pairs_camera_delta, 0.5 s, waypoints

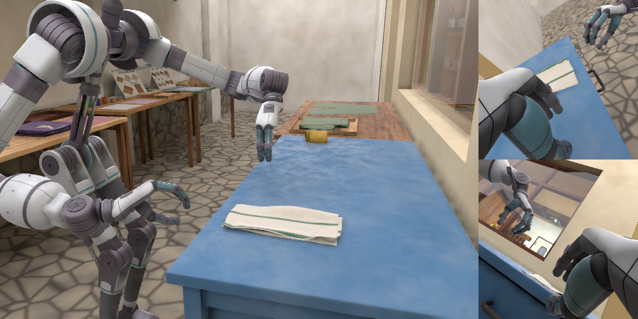R -165 141 1059, 86 45 23, 49 -86 -13, 35, tips 22 30 153, 30 85 155, 6 86 154. L 84 -21 1273, 1 96 27, 14 -27 95, 50, tips 22 -23 153, 30 -93 155, 6 -94 154. Base. Camera 1272, -2 -96 -28

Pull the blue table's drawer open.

R: position x=+12 y=+84 z=+66 rotation rx=+2.7 ry=+5.2 rz=-1.6 grip=+1 thumb thumb_x=+0 thumb_y=-1 thumb_z=+0 index index_x=+0 index_y=+0 index_z=+1 middle middle_x=+0 middle_y=+0 middle_z=+0 | L: position x=+0 y=+1 z=-1 rotation rx=+0.4 ry=-0.1 rz=+0.1 thumb thumb_x=+0 thumb_y=+0 thumb_z=+0 index index_x=+0 index_y=+0 index_z=+0 middle middle_x=+0 middle_y=+0 middle_z=+0 | base forward=+0 left=+0 turn_left=+0.0
